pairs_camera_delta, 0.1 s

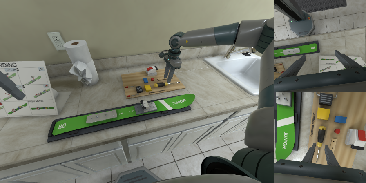R 212 -89 720, 0 69 72, -24 -70 67, 40. L -453 25 322, 0 69 72, -97 17 -16, 128. Base. Head -14 46. Camera 524, 0 -69 -72

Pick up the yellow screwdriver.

R: position x=+0 y=+2 z=+2 rotation rx=+0.2 ry=+0.0 rz=+0.1 | L: position x=+0 y=+0 z=+0 | base forward=+0 left=+0 turn_left=+0.0 | head pan=+0.1 tilt=-0.2
